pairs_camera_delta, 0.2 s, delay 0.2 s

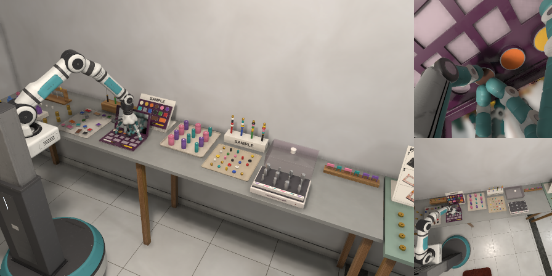R -492 -33 2182, -2 82 57, 39 -52 76, 10, tips 0 -13 145, 89 -29 145, 7 9 143, -8 12 146, -91 -29 145. Base. Camera 1219, 4 -84 -55

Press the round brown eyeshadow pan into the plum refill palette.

position x=-2 y=+11 z=+7 rotation rx=+0.0 ry=-0.1 rz=+0.1 grip=-10 thumb thumb_x=+0 thumb_y=+5 thumb_z=-2 index index_x=+0 index_y=+0 index_z=+0 middle middle_x=-1 middle_y=-1 middle_z=+0 ring ring_x=+3 ring_y=-5 ring_z=-3 little little_x=+0 little_y=+0 little_z=+0 | base forward=+0 left=+0 turn_left=+0.0
